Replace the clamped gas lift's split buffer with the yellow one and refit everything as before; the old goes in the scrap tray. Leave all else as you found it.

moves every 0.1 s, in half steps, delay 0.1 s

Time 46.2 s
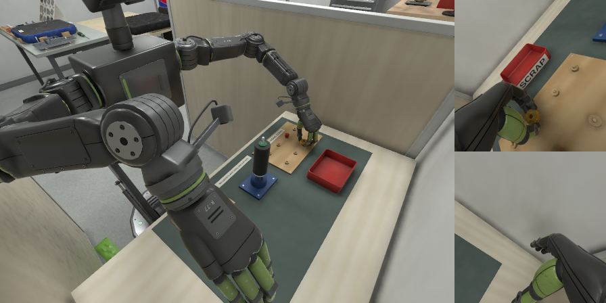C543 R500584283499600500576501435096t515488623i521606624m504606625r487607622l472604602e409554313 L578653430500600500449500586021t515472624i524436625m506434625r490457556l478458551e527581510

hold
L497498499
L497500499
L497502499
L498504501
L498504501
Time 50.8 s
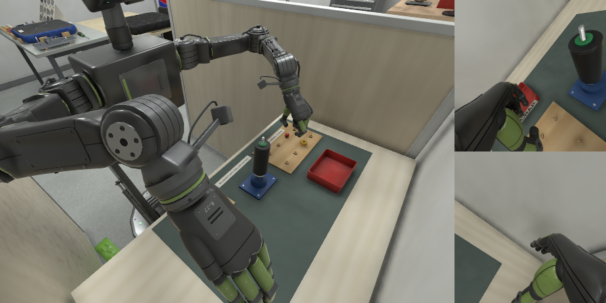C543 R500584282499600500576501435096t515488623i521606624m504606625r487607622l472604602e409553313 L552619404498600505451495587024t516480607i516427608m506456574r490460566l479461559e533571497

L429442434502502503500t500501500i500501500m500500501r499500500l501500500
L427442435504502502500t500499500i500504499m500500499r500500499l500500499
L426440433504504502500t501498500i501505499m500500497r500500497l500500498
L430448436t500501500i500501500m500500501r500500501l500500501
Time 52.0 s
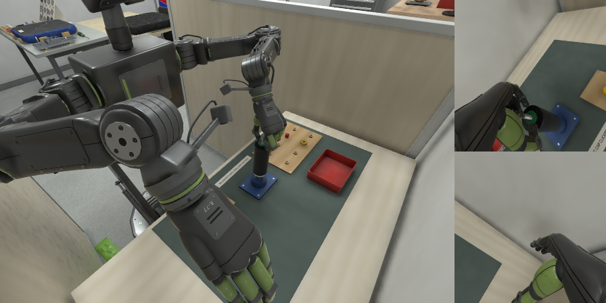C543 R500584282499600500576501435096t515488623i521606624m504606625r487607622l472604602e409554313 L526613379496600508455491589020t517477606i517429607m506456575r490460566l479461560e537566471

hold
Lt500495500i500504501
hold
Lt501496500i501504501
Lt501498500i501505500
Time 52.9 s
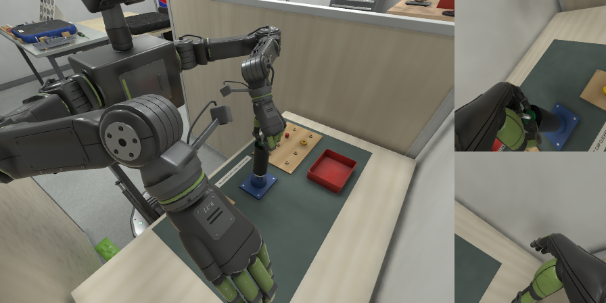C543 R500584282499600500576501435096t515488623i521606624m504606625r487607622l472604602e409554313 L526613379496600508455491589011t518473606i518437607m506456575r490460566l479461560e537566471

Lt500498500i500501500
Lt501495499i501502499m500500498r500500498l500500498
Lt501493498i501504497m500500497r500500497l501500497
hold
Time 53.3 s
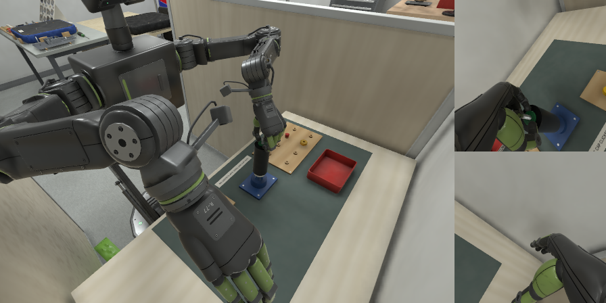C543 R500584282499600500576501435096t515488623i521606624m504606625r487607622l472604602e409554313 L526613379496600508455491589011t517473607i518438608m506456574r490460565l478461559e537566471

Lt500494497i501507497m500500497r500500497l501499497
Lm500500497r500500497
L498502501m500500497l501500498
Lm500500497r500500497l500500498
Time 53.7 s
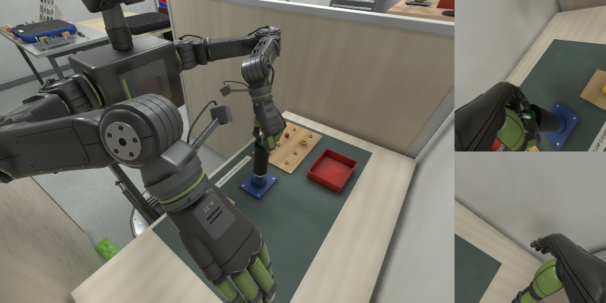C543 R500584282499600500576501435096t515488623i521606624m504606625r487607622l472604602e409554313 L526613379496600508455491589010t518472607i518437608m506455571r490460561l479460555e537566471

hold
Lm500500497r500499497l500500498
hold
Lm500500497r500499498l500499498
hold
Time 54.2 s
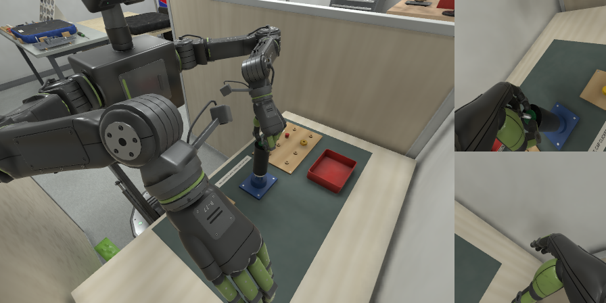C543 R500584282499600500576501435096t515488623i521606624m504606625r487607622l472604602e409554313 L526613379496600508455491589011t518472607i518437608m506455567r490459558l479460553e537566471

L498494501m500500497r499499499
L498488501
L497478499t499496498i501507498m500500497r500499499l500499499
L498466501t499498498i500505498r500498499
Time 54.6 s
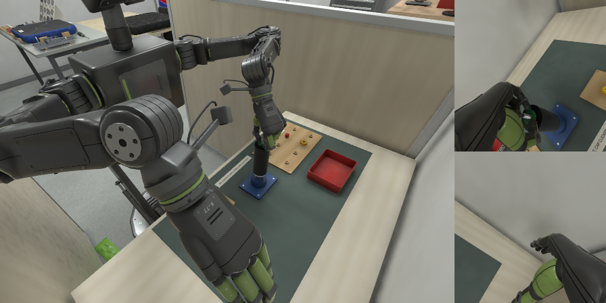C543 R500584282499600500576501435096t515488623i521606624m504606625r487607622l472604602e409554313 L526611379496600508455491589010t518471607i518437608m506454564r490458557l478459552e537565471

L498454501t499499498m500501500r500499501l500500501
L498446501m500501502r500500502
L511456517m500501503l501501502
L529484545i501505498r500501502
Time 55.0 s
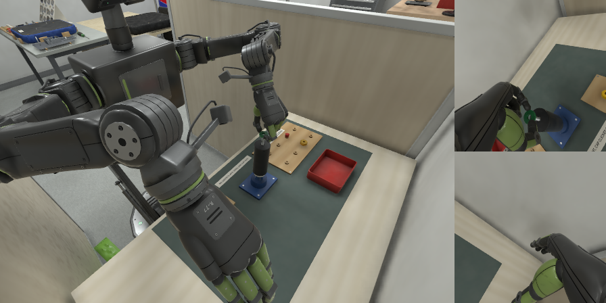C543 R500584282499600500576501435096t515488623i521606624m504606625r487607622l472604602e409554313 L526602380496600508455491589010t517472607i518437608m506456565r490458558l478459553e537562472

L545512571
L554530584e492524591
L553538587e486526592
L553540587e480524587
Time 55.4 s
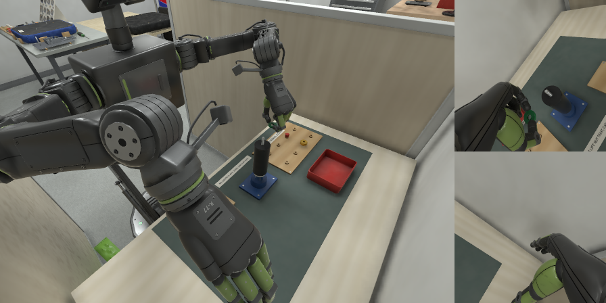C543 R500584282499600500576501435096t515488623i521606624m504606625r487607622l472604602e409554313 L536606394496600508455491589010t517472606i518437608m506456566r490459559l479459553e536565485

L554540584
L553540582
L554540584
L554540584
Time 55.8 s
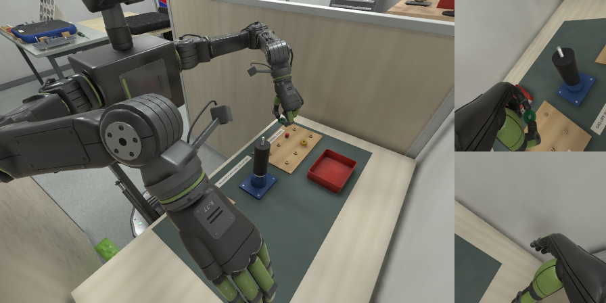C543 R500584282499600500576501435096t515488623i521606624m504606625r487607622l472604602e409554313 L549616415495600508455491589010t517472606i518437608m506456566r490459559l479459553e529572507

L552540585
L551540584
L553538582
L554538584
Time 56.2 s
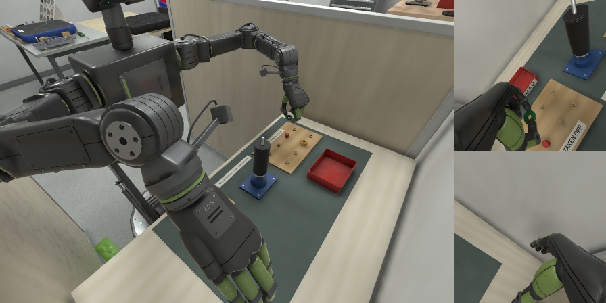C543 R500584283499600500576501435096t515488623i521606624m504606625r487607622l472604602e409554313 L560625433495600508455491589010t517472606i518437608m506456566r490459559l479459553e521575519

L554540584m500500501l500500501
L553542582t500498499i501506497
L546550572t500497499m500500499r500499499l500499499
L535564558t500496498i501507496m500500497r500499498
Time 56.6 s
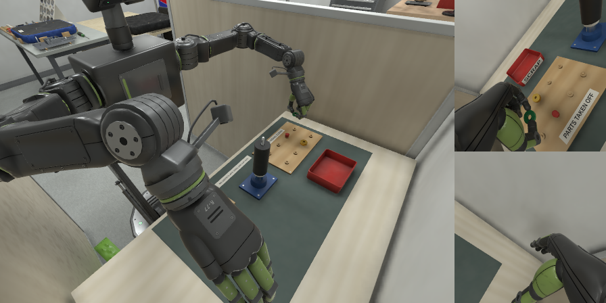C543 R500584283499600500576501435096t515488623i521606624m504606625r487607622l472604602e409554313 L570633449495600508455491589010t517472607i518437608m506456567r490459559l478460554e517575524

L523568540l500499498
L510556520t499495497i501508496m500499498r500499498
L502534506t499497498i501506498l500500499
L497512499t499499498i501504498
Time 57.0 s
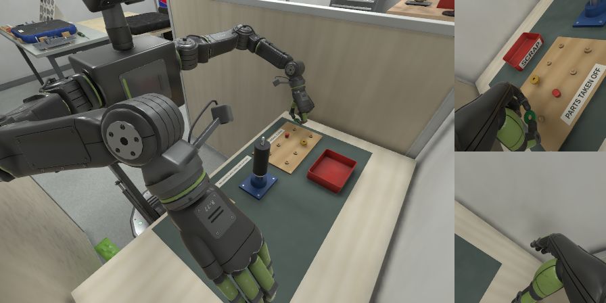C543 R500584283499600500576501435096t515488623i521606624m504606625r487607622l472604602e409554313 L575647456495600508455491589010t517472608i518438608m506455564r490457557l478458552e516577525

Lm500501502r500501501l501501501
Li501505498r500501502
Lm500501503l501501502
L497506499
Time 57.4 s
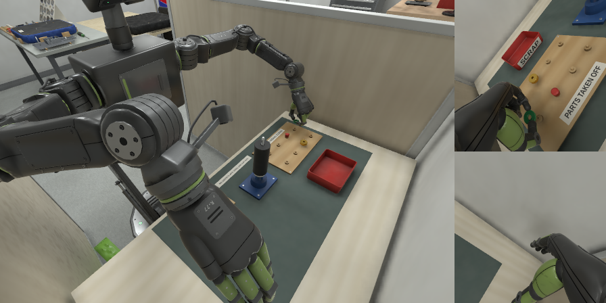C543 R500584283499600500576501435096t515488623i521606624m504606625r487607622l472604602e409554313 L575648456495600508455491589010t517473607i518438608m506456566r490458558l479459553e517577525

L496522498
L496532498
L496530498
L496522498
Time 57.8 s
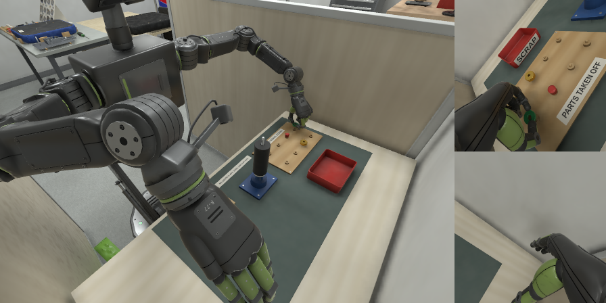C543 R500584283499600500576501435096t515488623i521606624m504606625r487607622l472604602e409554313 L575653455495600508455491589010t517473607i518438608m506456567r490458559l479460553e517578524

L496516498
L497510499
hold
hold
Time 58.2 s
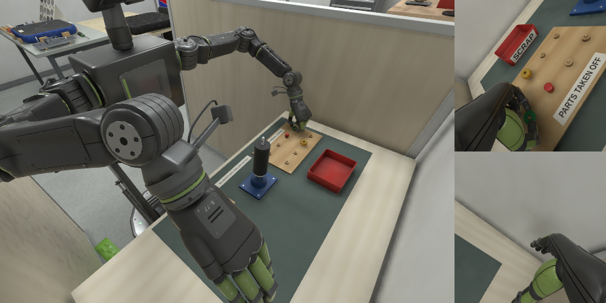C543 R500584283499600500576501435096t515488623i521606624m504606625r487607622l472604602e409554313 L575657455495600508455491589010t517473607i518438608m506456567r490458559l479460553e518579523

hold
Lt500499499i500502499
Lt501500500i500501500
L497494499t500502500i500498500
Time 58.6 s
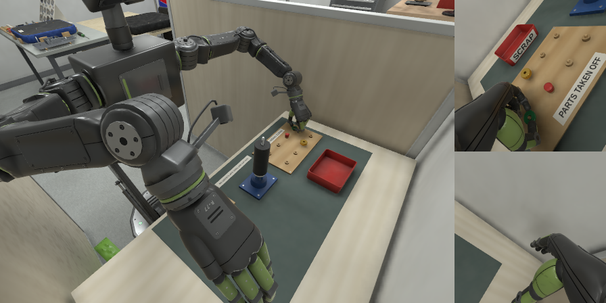C543 R500584283499600500576501435096t515488623i521606624m504606625r487607622l472604602e409554313 L575657455495600508455491589011t517473607i518438608m506456567r490458559l479460553e518579523

L497492499t500505501i500495500
L498480501t499506500i499491499m500500502r500500502l500500502
L498468501t500502500i499493500m500500505r500500503l500501504
L497456499t500500499m500500505r500499503
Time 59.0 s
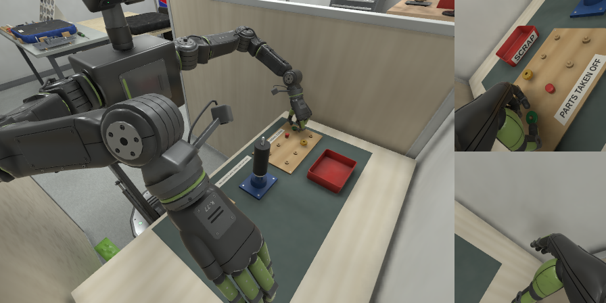C543 R500584283499600500576501435096t515488623i521606624m504606625r487607622l472604602e409554313 L575653455495600508455491589020t517478607i517430607m506456569r490458561l479460555e517578523

L497450499m500500505r500500502l500501504
L500456500r500500502l500500502
L499468498l500500502
L497482499m500500501r499500502
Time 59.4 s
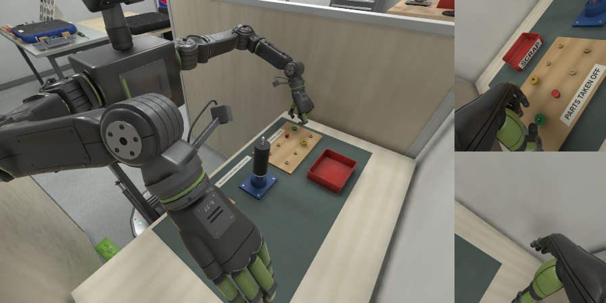C543 R500584283499600500576501435096t515488623i521606624m504606625r487607622l472604602e409554313 L575645455495600508455491589019t517477606i517429608m506456573r490458563l478461559e516577525

Lr500501501
Lr500501501
Lr500501501
hold
Lr500501501
Lt500500501i500499502m500500501
Lt501505508i500492510m500499511
Lt502518517i501479517m499488534
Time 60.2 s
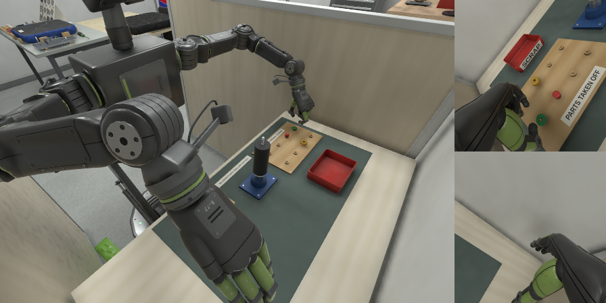C543 R500584283499600500576501435096t515488623i521606624m504606625r487607622l472604602e409554313 L575644455495600508455491589019t517477607i517429608m506456574r490460566l478461559e516577525

Lt499529516i505470514m499459548
Lt500529508i505475505m500445539
Lt497519501i506487500m501450518
Li503495499m501471502
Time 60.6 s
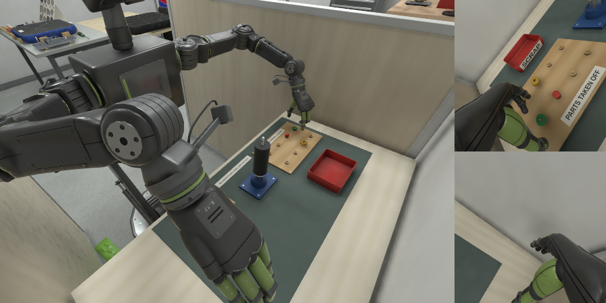C543 R500584283499600500576501435096t515488623i521606624m504606625r487607622l472604602e409554313 L575644455495600508455491589087t517507624i521397625m505413626r490460566l478461559e516577525

Lt498503499i502498500m501488499
hold
hold
hold
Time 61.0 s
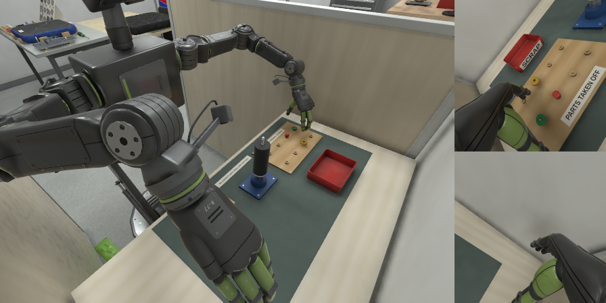C543 R500584283499600500576501435096t515488623i521606624m504606625r487607622l472604602e409554313 L575644455495600508455491589096t515512623i524395625m506394625r490460566l478461559e516577525

hold
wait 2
L485486481t500484502i500511501m500511500
L471474459499498498500t500482502i500513501m500512500
L457462437498498497500t500484501i500512500m500512500
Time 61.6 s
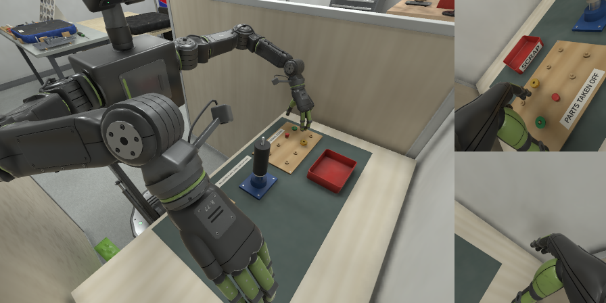C543 R500584283499600500576501435096t515488623i521606624m504606625r487607622l472604602e409554313 L572642451496600508455491589082t515501625i524405626m506402625r490460566l478461559e516577525

L448454426496498498500t500495500i500509499m500512500
L444450420t500496500i500504500m500505500
L441450416497498499500i500505500m500505500
L441450416496498498500t500496500i500501500m500500499
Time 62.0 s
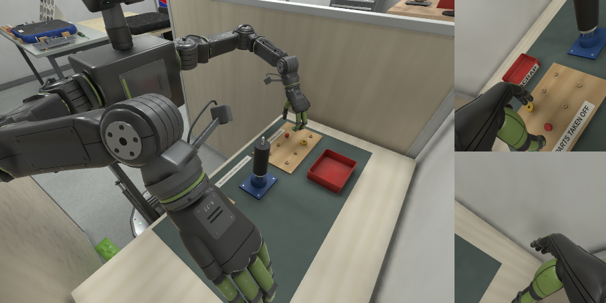C543 R500584283499600500576501435096t515488623i521606624m504606625r487607622l472604602e409554313 L561633434497600506453494588066t515493625i524412625m506411625r490460566l478461559e520577521

L441450416496498498500t500490500i500504500m500504500r500500499l501500499
L443450418497498499500t500497500i500502500m500502500r500500501l501500500
L443450418497498499500t500490499i500507500m500507500r500500498l501500498e539492442
L441450416496498498500t500505500i500499500m500501500r500500501l500500501e537486436
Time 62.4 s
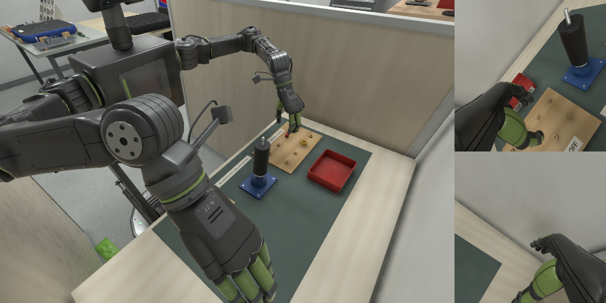C543 R500584283499600500576501435096t515488623i521606624m504606625r487607622l472604602e409554313 L550622416498600503452496587055t515486625i523417625m506415625r490460566l479461559e527576511

L441450416496498498500i500498500
L443450418497496499500l500500501
L443452418497498499500
L443452418496498498500m500499500
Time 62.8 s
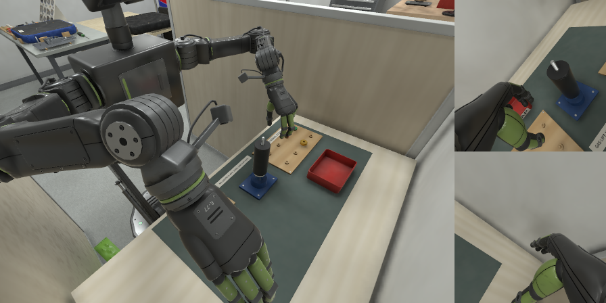C543 R500584282499600500576501435096t515488623i521606624m504606625r487607622l472604602e409553313 L538612398500600501450499587061t515491625i524415625m506415625r490460566l479461560e534573494

L444454420496498498500e520476406
L446468423497498499500e515476412
L451488431497498499500
L469522458
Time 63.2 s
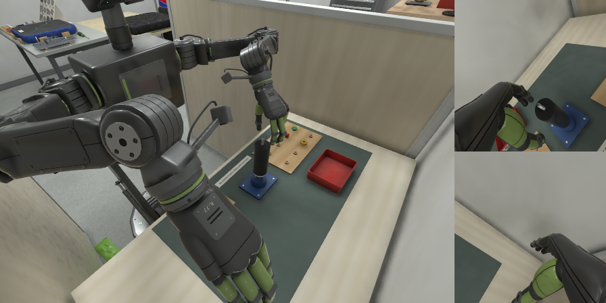C543 R500584282499600500576501435096t515488623i521606624m504606625r487607622l472604602e409554313 L527606381501600499449501586062t515492625i524415625m506415625r490460566l479461560e538569475

L487550487
L497552502
L500534504
L499514503
